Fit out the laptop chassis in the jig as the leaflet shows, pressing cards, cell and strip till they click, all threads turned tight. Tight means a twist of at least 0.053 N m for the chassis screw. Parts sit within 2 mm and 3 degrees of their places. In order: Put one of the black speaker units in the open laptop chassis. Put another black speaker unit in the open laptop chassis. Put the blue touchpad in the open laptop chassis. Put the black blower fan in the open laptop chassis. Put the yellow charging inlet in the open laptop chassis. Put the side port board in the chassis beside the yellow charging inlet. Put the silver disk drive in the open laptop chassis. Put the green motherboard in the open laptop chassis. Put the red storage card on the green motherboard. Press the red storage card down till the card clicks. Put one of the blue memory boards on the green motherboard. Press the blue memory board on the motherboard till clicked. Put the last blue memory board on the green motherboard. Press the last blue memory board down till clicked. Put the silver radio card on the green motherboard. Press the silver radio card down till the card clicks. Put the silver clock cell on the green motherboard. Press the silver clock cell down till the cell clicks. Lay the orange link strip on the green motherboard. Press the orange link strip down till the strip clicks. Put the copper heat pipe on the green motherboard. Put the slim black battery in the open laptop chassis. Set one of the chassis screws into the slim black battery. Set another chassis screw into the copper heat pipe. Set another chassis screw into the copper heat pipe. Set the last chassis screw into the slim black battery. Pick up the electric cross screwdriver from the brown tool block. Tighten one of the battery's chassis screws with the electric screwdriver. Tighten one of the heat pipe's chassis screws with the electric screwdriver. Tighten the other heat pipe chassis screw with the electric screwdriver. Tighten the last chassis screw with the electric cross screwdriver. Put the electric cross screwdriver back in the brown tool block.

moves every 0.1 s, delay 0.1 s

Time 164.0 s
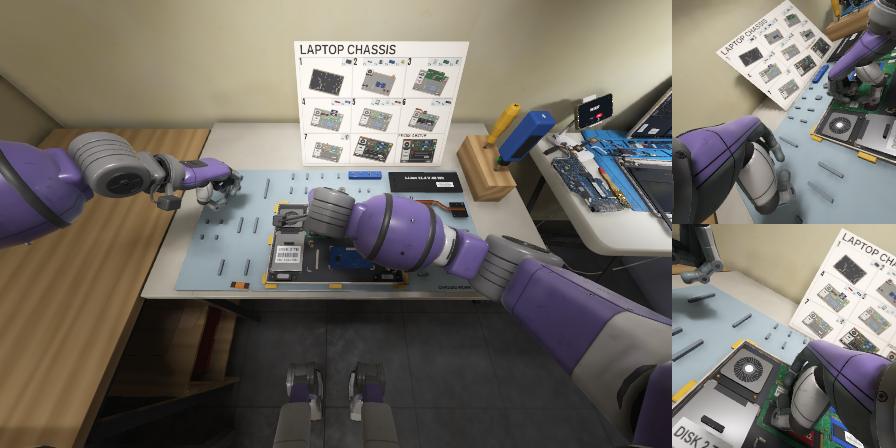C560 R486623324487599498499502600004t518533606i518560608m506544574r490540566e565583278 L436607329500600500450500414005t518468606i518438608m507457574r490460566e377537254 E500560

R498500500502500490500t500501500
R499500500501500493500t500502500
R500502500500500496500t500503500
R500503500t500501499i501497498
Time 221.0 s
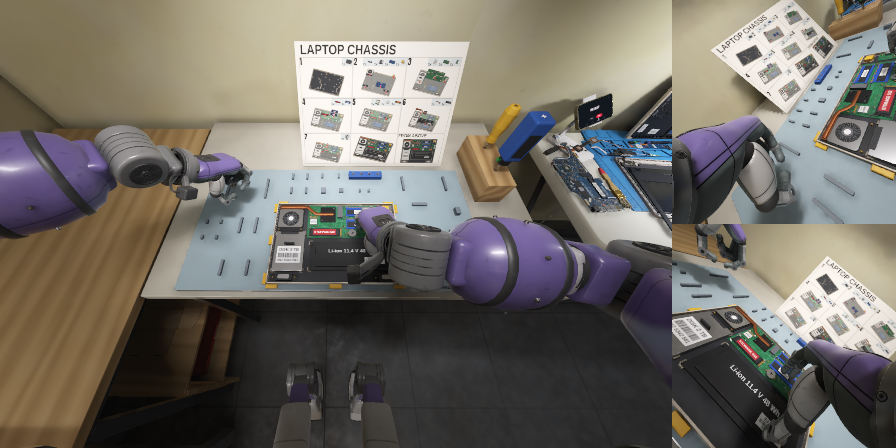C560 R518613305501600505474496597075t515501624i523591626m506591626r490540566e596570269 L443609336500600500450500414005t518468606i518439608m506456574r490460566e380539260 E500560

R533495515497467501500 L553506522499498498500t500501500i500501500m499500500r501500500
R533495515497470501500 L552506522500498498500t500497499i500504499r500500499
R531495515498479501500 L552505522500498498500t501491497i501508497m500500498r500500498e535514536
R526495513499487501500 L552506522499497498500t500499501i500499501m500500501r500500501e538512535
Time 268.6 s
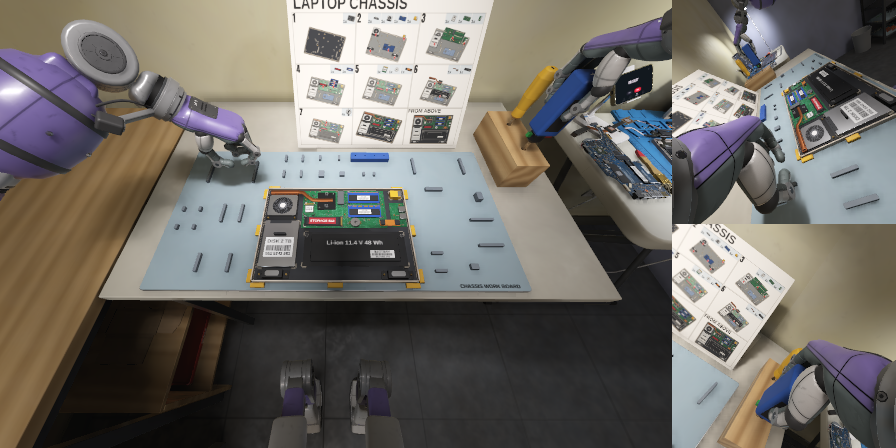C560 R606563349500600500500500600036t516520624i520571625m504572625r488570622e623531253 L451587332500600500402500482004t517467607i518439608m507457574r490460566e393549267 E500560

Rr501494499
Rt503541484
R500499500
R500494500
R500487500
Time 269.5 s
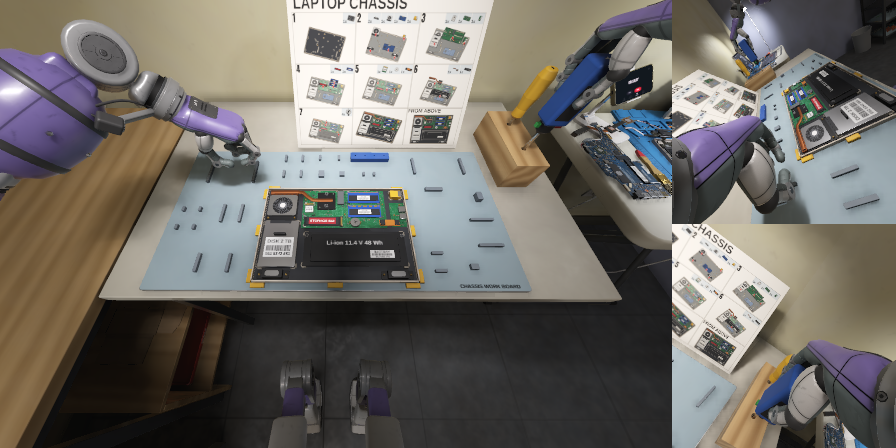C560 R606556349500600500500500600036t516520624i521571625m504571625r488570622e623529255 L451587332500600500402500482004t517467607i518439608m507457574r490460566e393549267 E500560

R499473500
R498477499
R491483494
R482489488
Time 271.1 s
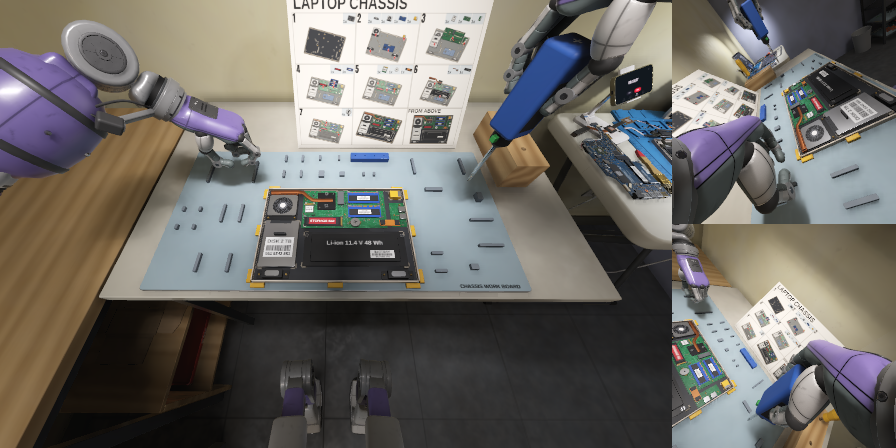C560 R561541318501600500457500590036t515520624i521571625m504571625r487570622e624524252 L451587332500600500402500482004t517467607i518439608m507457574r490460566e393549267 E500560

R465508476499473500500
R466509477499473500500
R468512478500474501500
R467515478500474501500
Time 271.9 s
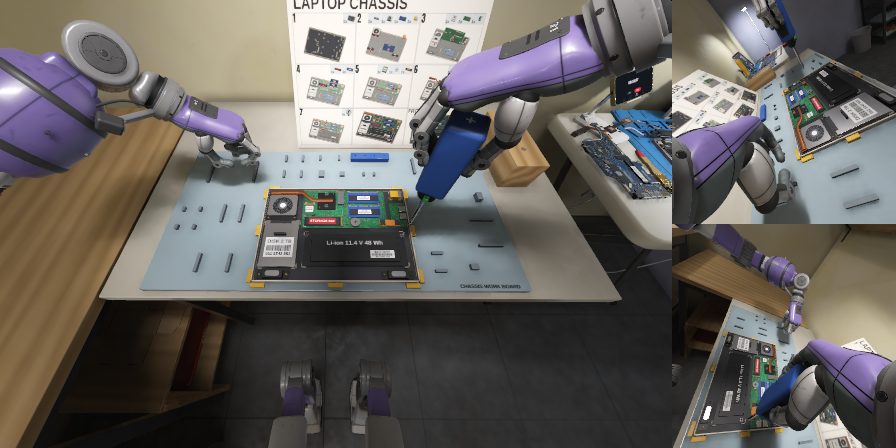C560 R535553300500600500410501544036t515520624i521571625m504571625r487570622e620530261 L451587332500600500402500482004t517467607i518439608m507457574r490460566e393549267 E500560

R499510499
hold
hold
hold
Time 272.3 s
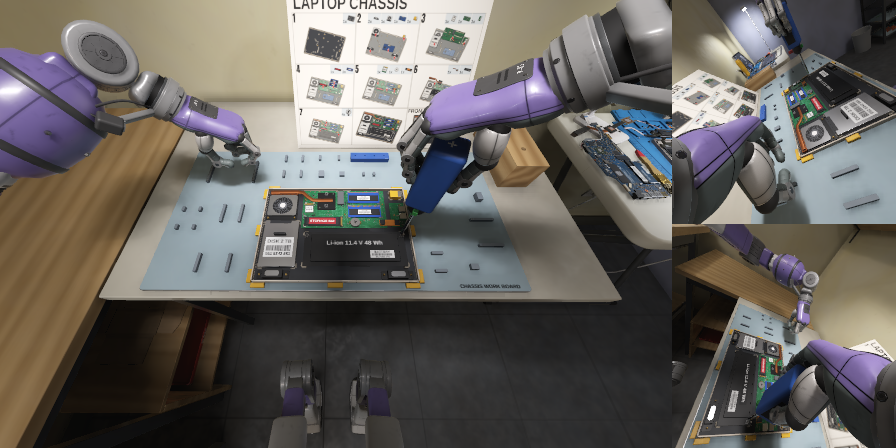C560 R533558299500600500409500542036t515520624i521571625m504571625r487570622e620531260 L451587332500600500402500482004t517467607i518439608m507457574r490460566e393549267 E500560

R502500501
R503501501
hold
hold
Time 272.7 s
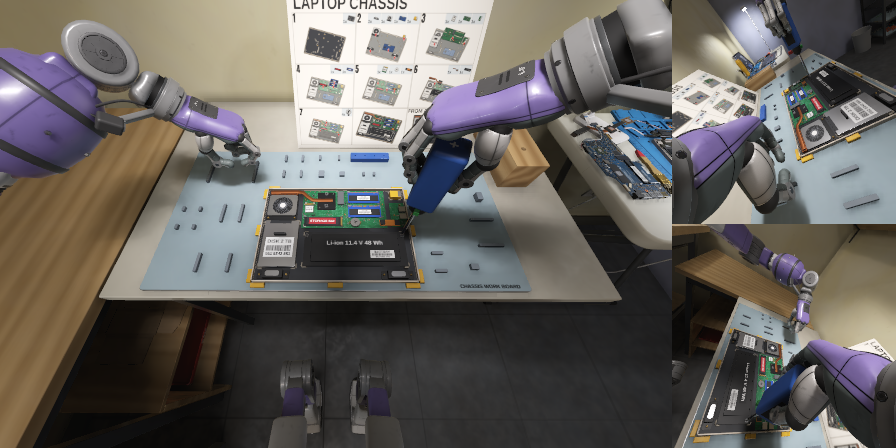C560 R534558299500600500409500542036t515520624i521571625m504571625r487570622e620531259 L451587332500600500402500482004t517467607i518439608m507457574r490460566e393549267 E500560

R500500500
R500501500
hold
R500500500
R500500500
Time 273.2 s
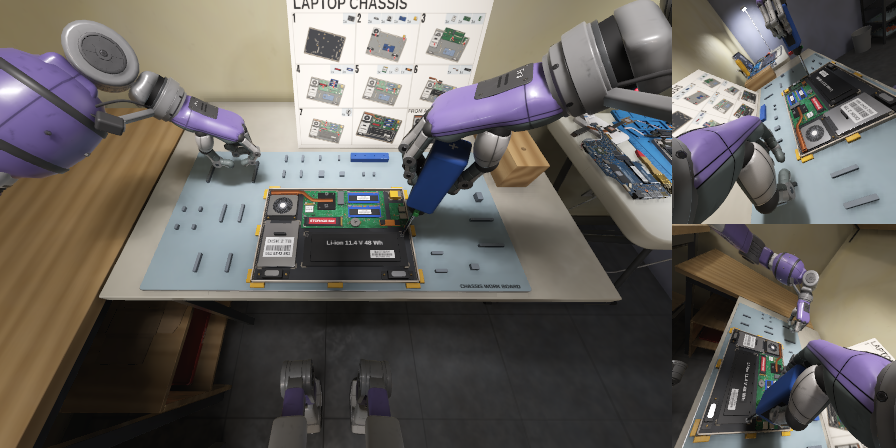C560 R534559299500600500409500542036t515520624i521571625m504571625r487570622e620532259 L451587332500600500402500482004t517467607i518439608m507457574r490460566e393549267 E500560

hold
hold
hold
R500497499
R500496499
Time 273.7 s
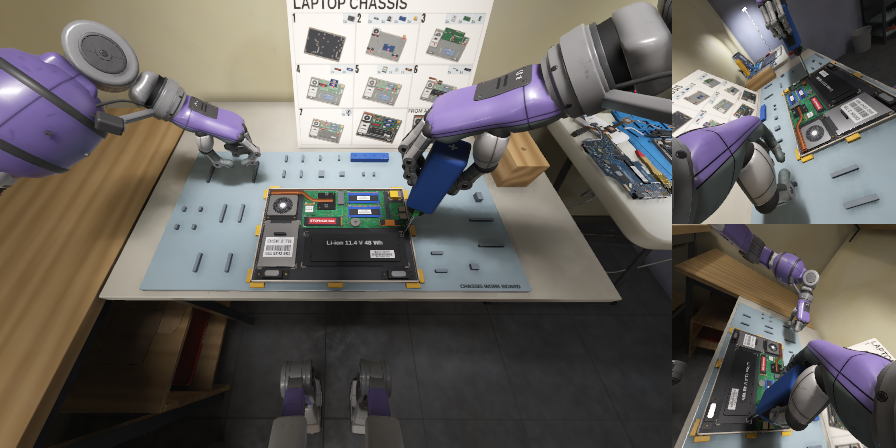C560 R534559299500600500409500542036t515520624i521571625m504571625r487570622e620532259 L451587332500600500402500482004t517467607i518439608m507457574r490460566e393549267 E500560

hold
R500498500
hold
hold
R500500500e501497499
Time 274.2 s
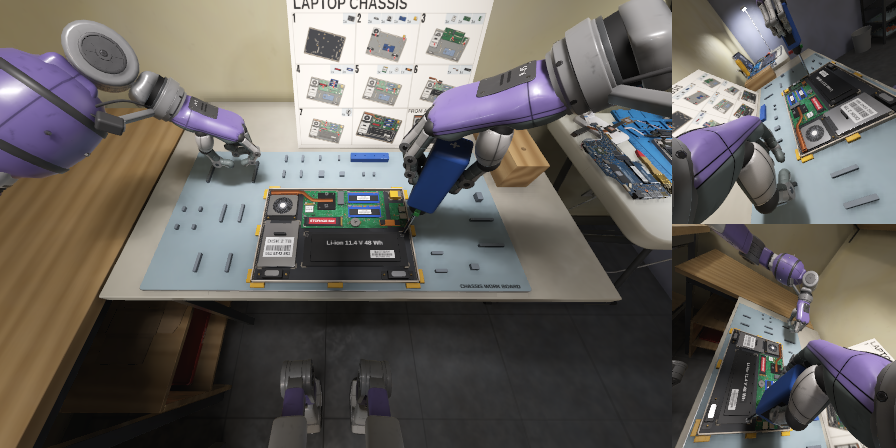C560 R534558299500600500409500542036t515520624i521571625m504571625r487570622e620531259 L451587332500600500402500482004t517467607i518439608m507457574r490460566e393549267 E500560

R500501500i498476492m501487496r502493498e502497498
R500501500
R500501500
hold
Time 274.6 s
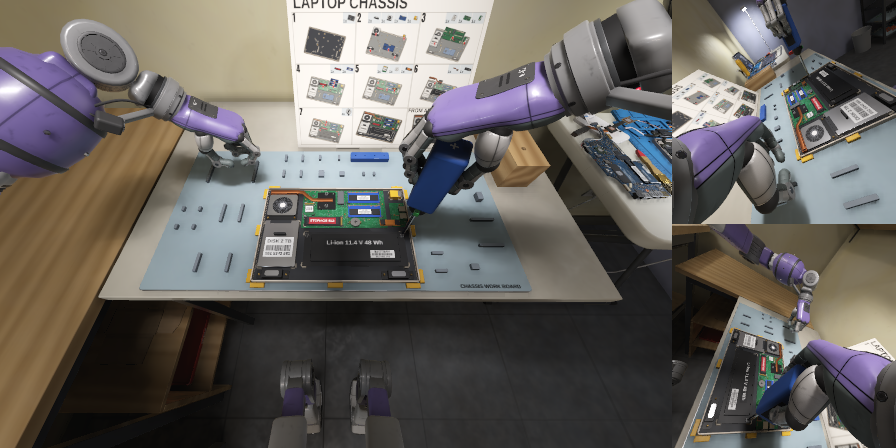C560 R534558299500600500409500542036t515520624i519571625m504571625r488570622e621531259 L451587332500600500402500482004t517467607i518439608m507457574r490460566e393549267 E500560

hold
hold
R500497499
R500496499
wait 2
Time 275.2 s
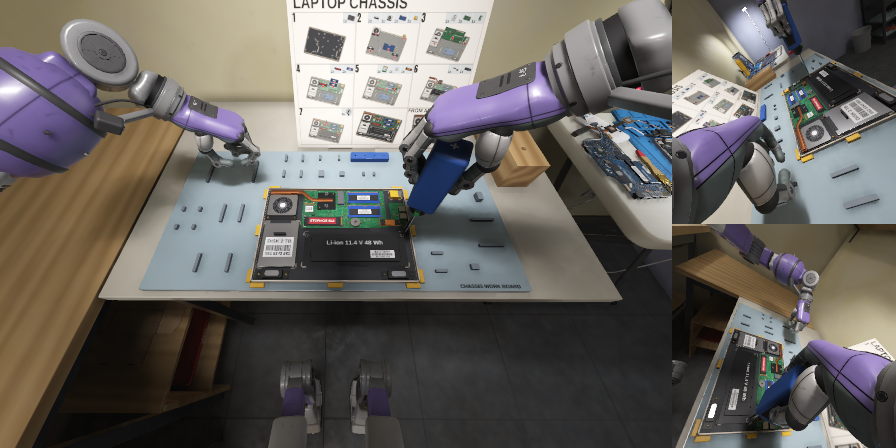C560 R534558298500600500409500542036t515520624i519571625m504571625r488570622e621530259 L451587332500600500402500482004t517467607i518439608m507457574r490460566e393549267 E500560

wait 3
R500500499
R500501499
R500501500
hold
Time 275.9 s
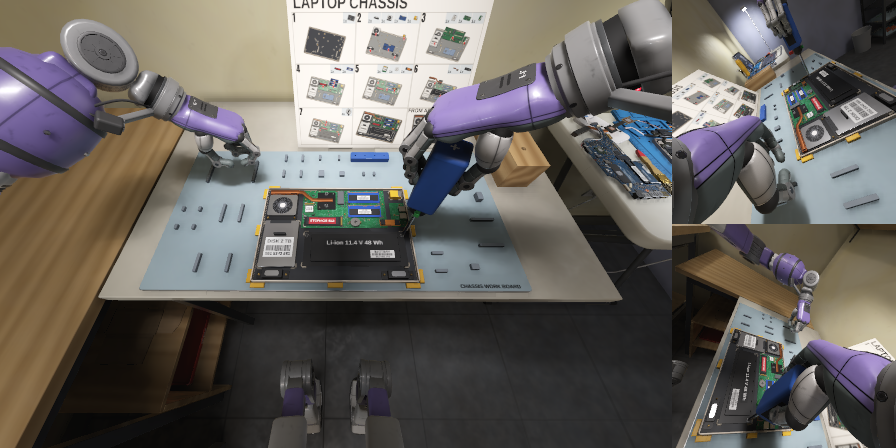C560 R534559298500600500409500542036t515520624i519571625m504571625r488570622e621531259 L451587332500600500402500482004t517467607i518439608m507457574r490460566e393549267 E500560

hold
hold
R500501500
R500502500
R500503499
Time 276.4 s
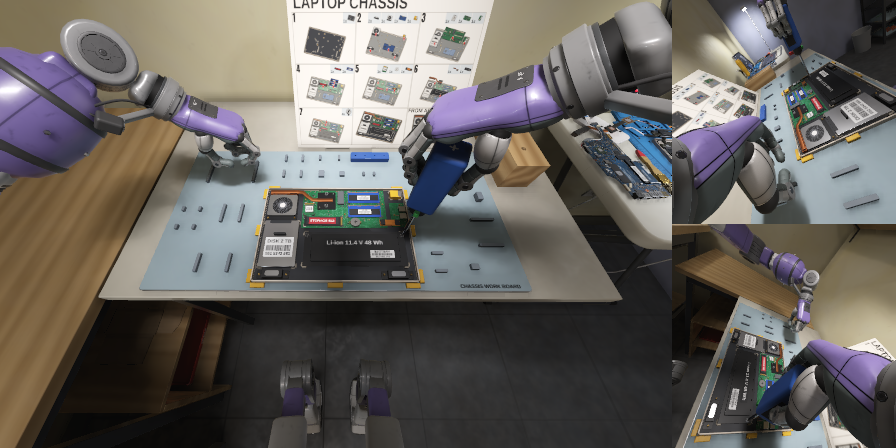C560 R534559298500600500409500542036t515521624i519571625m504571625r488570622e621531259 L451587332500600500402500482004t517467607i518439608m507457574r490460566e393549267 E500560

R500505499
R500506500
R500508500
hold
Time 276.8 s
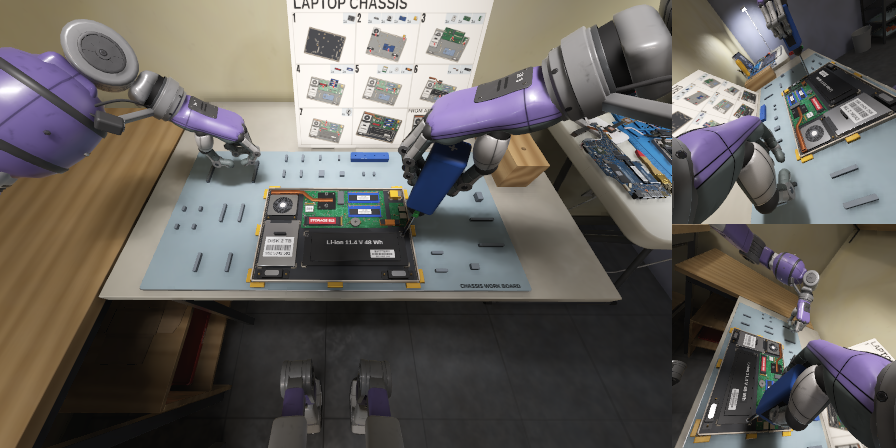C560 R534559299500600501409500542035t515521624i519571625m504571625r488570621e621531259 L451587332500600500402500482004t517467607i518439608m507457574r490460566e393549267 E500560

hold
Rt505541484r500494499
hold
hold
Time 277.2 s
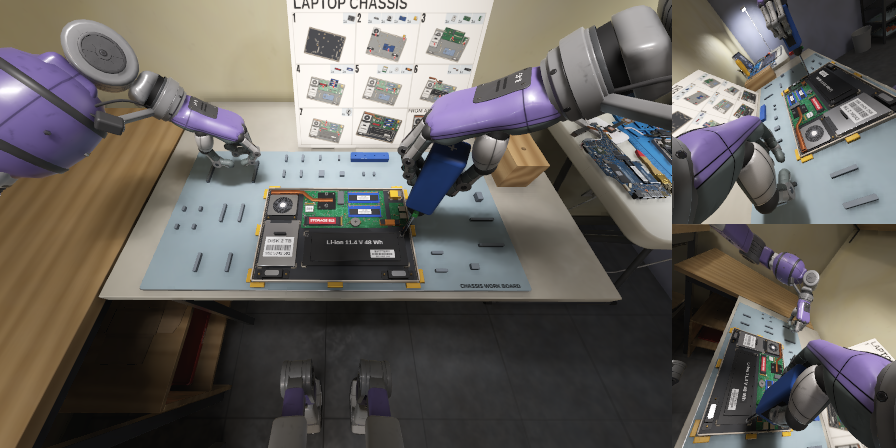C560 R534559299500600501409500542035t515521624i519571625m504571625r487570621e621531259 L451587332500600500402500482004t517467607i518439608m507457574r490460566e393549267 E500560

hold
hold
hold
Rt501541483i501475492m500488496r501495499
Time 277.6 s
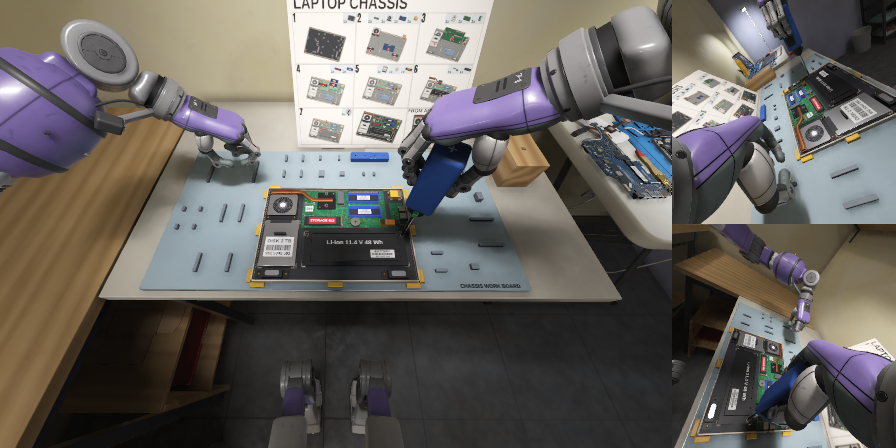C560 R534559299500600501409500542035t517521624i519571625m504571625r487569621e621531259 L451587332500600500402500482004t517467607i518439608m507457574r490460566e393549267 E500560

hold
hold
hold
hold
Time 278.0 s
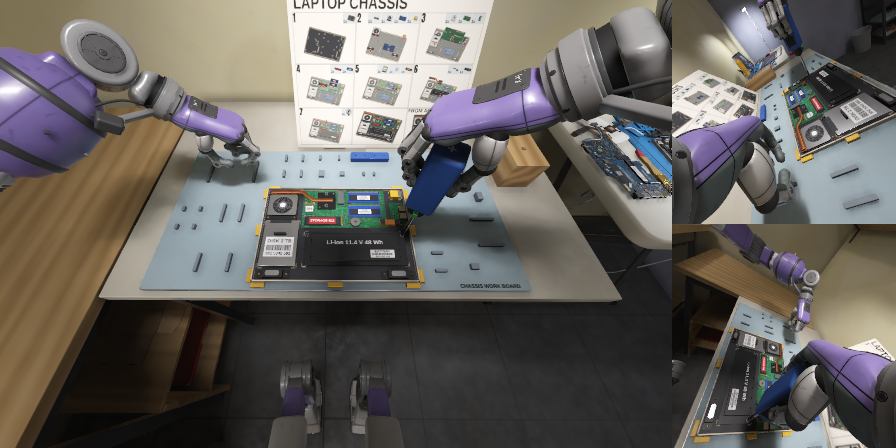C560 R534559299500600501409500542035t516521624i520571625m504571625r487569622e621531259 L451587332500600500402500482004t517467607i518439608m507457574r490460566e393549267 E500560

hold
hold
hold
hold
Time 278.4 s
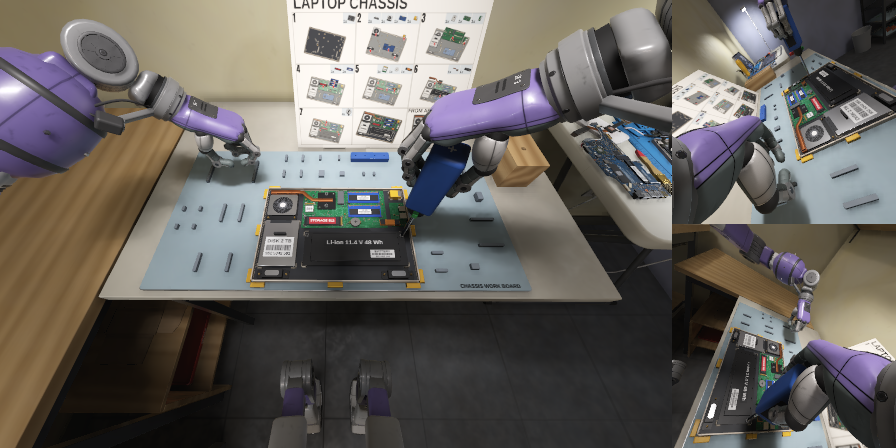C560 R534560299500600501409500542035t516521624i520571625m504571625r487569622e621531259 L451587332500600500402500482004t517467607i518439608m507457574r490460566e393549267 E500560

hold
hold
Rt501541484m501488496
hold
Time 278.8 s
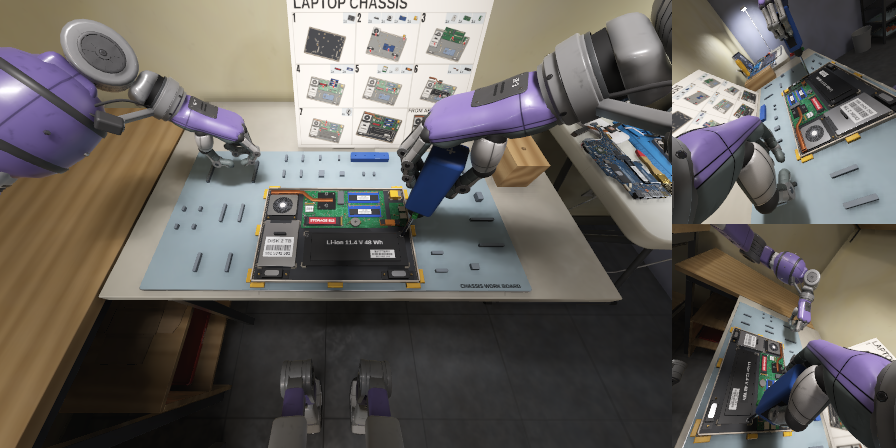C560 R534560299500600500409500542035t515520624i520571625m504571625r487569622e621531258 L451587332500600500402500482004t517467607i518439608m507457574r490460566e393549267 E500560

hold
hold
hold
Rt509542484i499478493r501492498
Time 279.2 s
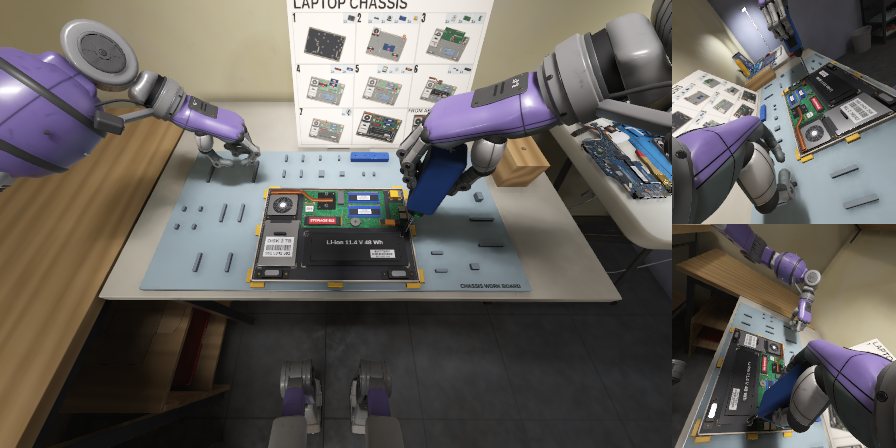C560 R534560298500600501409500541035t508520623i521569625m505572625r487572622e621531258 L451587332500600500402500482004t517467607i518439608m507457574r490460566e393549267 E500560

hold
Rt516543484i499482494
Rt518544484
Rt522543484
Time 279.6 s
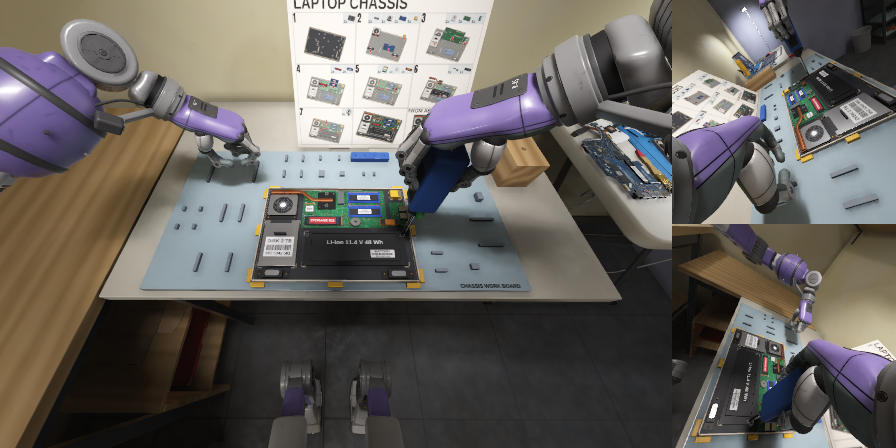C560 R534560298500600501408500540034t501520622i522566624m506572625r488574622e621531258 L451587332500600500402500482004t517467607i518439608m507457574r490460566e393549267 E500560

Rt525544484i498484495m498486496r501490497
Rt526544484
R501502500499500499500t528539487i498487496m498488497r501493498
R502502500500495500500t527531492i498492498m498490498r501495499
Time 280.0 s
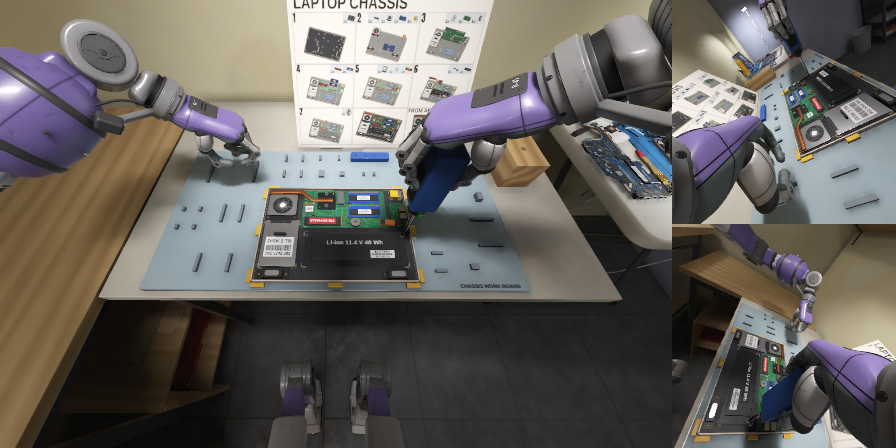C560 R534560298500600500408500539034t501520623i521566625m506573625r487573622e621531258 L451587332500600500402500482004t517467607i518439608m507457574r490460566e393549267 E500560

R502501500500490500500t524524495i498495498m498492498r501496499
R502500499500489499500t520521497i498496499m498493499
R501500499500489499500t517517498i498496499m498494499
R501499499500489500500t514515498i499495499
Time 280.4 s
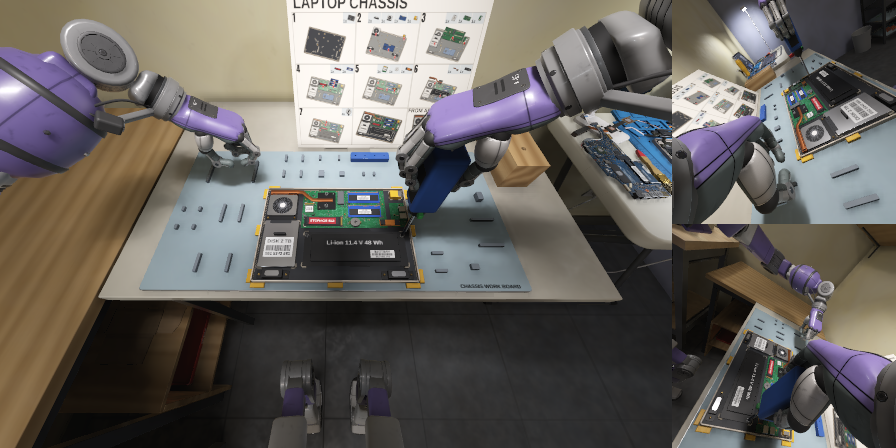C560 R535560298500600500403500524037t509519624i521570625m505573626r487572622e620532259 L451587332500600500402500482004t517467607i518439608m507457574r490460566e393549267 E500560

R501498500500490500500t511514498i499495499m498494498
R501497500500492500500t509512498m499494498
R501497500500493500500r500499500
R501496500500493500500t506511498i500494499m500495499
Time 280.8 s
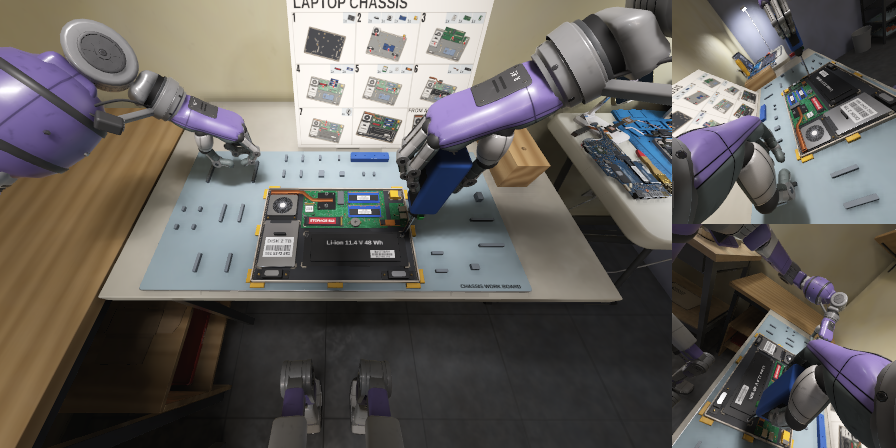C560 R535560298500600500400500509038t515519624i520571625m503573626r488570621e619533262 L451587332500600500402500482004t517467607i518439608m507457574r490460566e393549267 E500560

R501496500500493500500m500496499
R501496500500493500500t504510499i500494499r500499500
R500498500500493499500t500510499
R500499500500493499500t499510499
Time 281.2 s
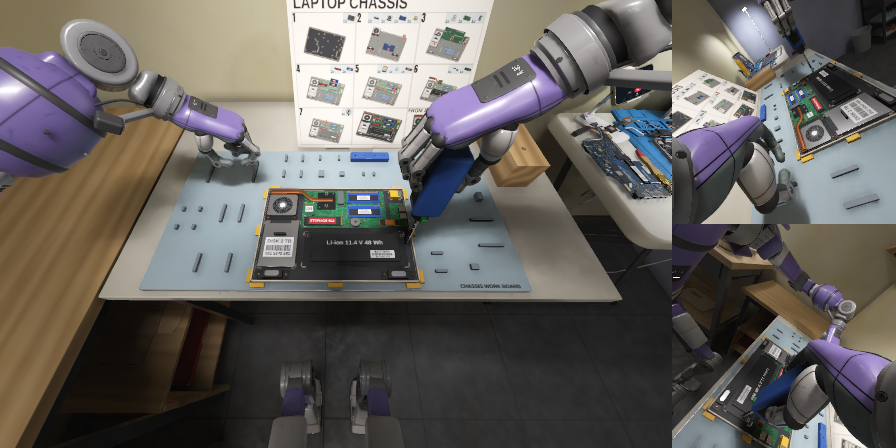C560 R535559298500600500400500498038t520519625i520572626m503571625r488570621e618534263 L451587332500600500402500482004t517467607i518439608m507457574r490460566e393549267 E500560

R500499500500493500500t498510498m501498499
R501498500500494500500t498510498
R500497500500495500500t497509498r500499500
R500496500500497500500
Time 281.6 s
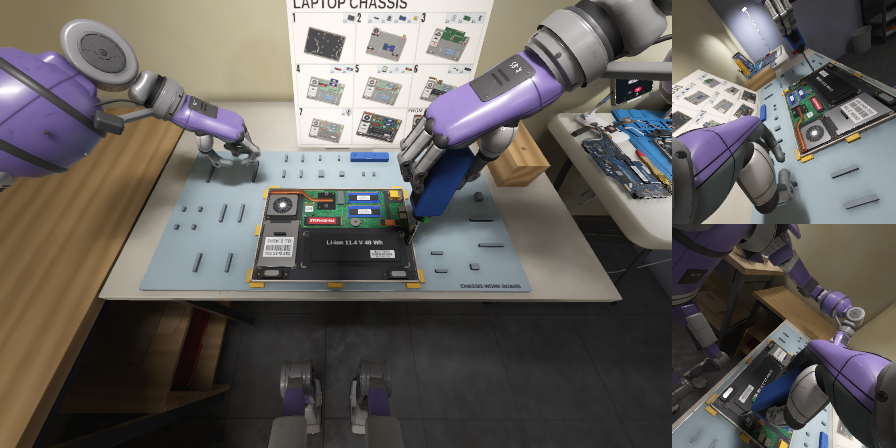C560 R536559298500600500401500489038t518519625i520572626m504572625r487570621e617534266 L451587332500600500402500482004t517467607i518439608m507457574r490460566e393549267 E500560

R500496500500498500500
hold
R500498500
Re500496500
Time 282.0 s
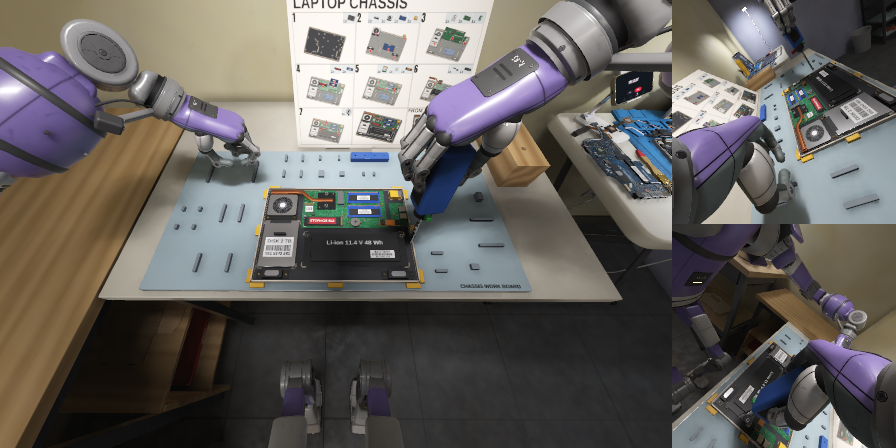C560 R535558298500600500401500486038t517519624i520572626m504572625r487570622e616534267 L451587332500600500402500482004t517467607i518439608m507457574r490460566e393549267 E500560

Rt498510499
hold
hold
R496497503t498514497i500493498m500496499r501498500
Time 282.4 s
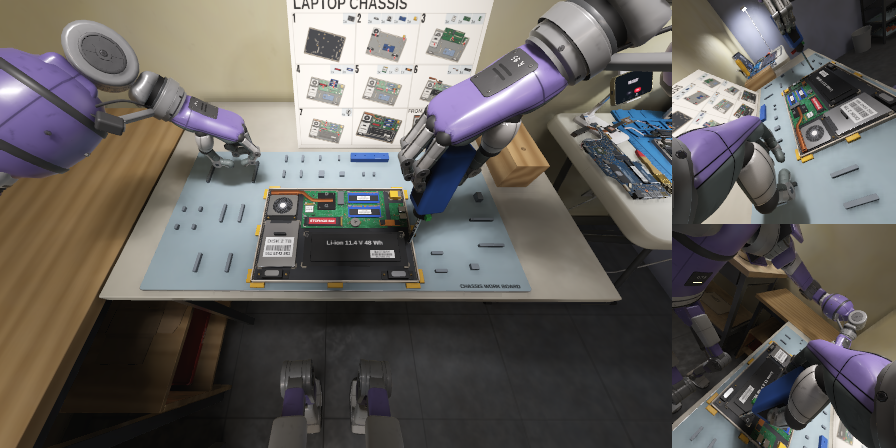C560 R535558298500600500401500486038t516519625i520571626m504572625r487570622e616534266 L451587332500600500402500482004t517467607i518439608m507457574r490460566e393549267 E500560

R490494506500501500500t500527493i500486496m500493498r501496499
R482493512501503500500t502540485i499478493m500488496r501494498
R477495516502506500500t503543483i499476492m501487496r500493498
R473497518503510501500t503543483i499475492m501486496
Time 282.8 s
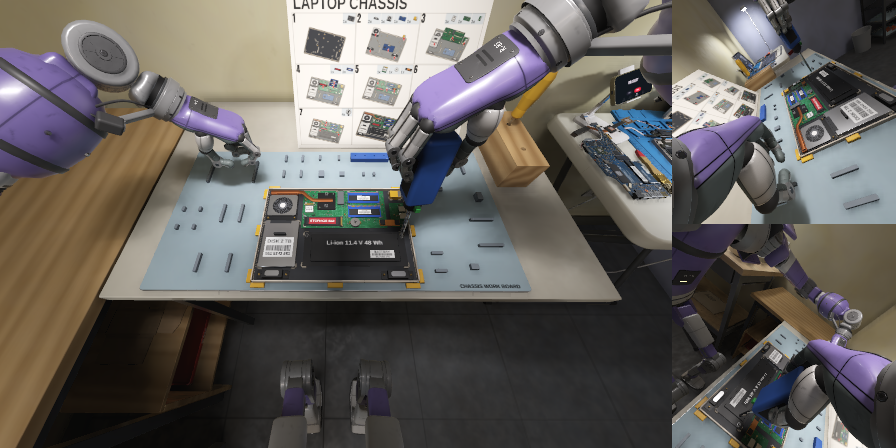C560 R530556302500600501401500489036t515520624i520571625m504572625r488570621e613534271 L451587332500600500402500482004t517467607i518439608m507457574r490460566e393549267 E500560

R471498519503514501500
R469498519504516500500
R470499519504517500500t502542483i501475492e482493519
R470499519504518500500
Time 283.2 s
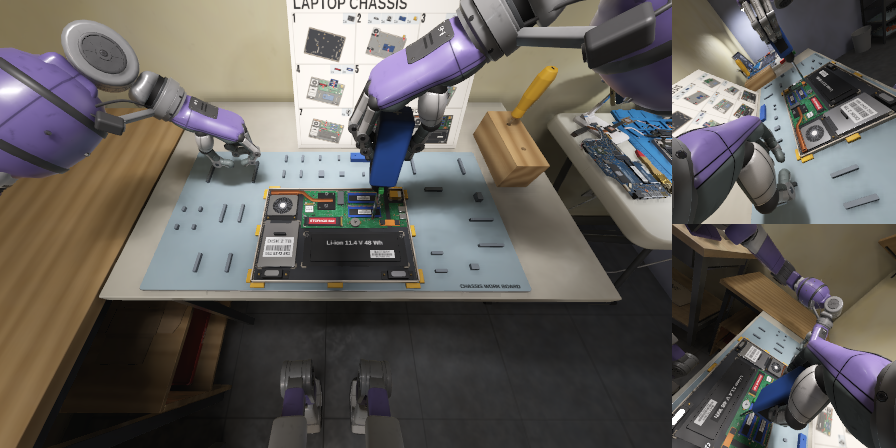C560 R518556310501600505400500509035t516521625i519571625m504571625r487569621e606533279 L451587332500600500402500482004t517467607i518439608m507457574r490460566e393549267 E500560

R470498519505518500500
R470498519505516500500
R469499520504514500500
R471500519503511499500
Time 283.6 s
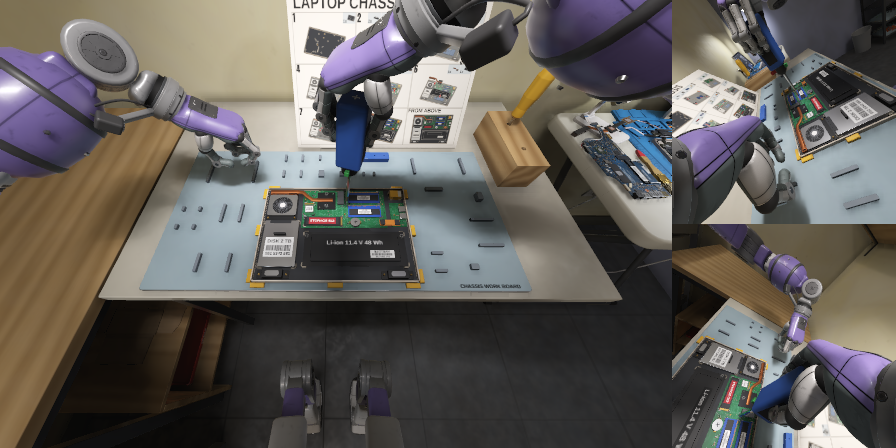C560 R506555318503599510405500533036t516521625i520571625m504572625r487569621e597530288 L451587332500600500402500482004t517467607i518439608m507457574r490460566e393549267 E500560

R474501517502508499500
R481503512501505500500
R489504508
R495503504
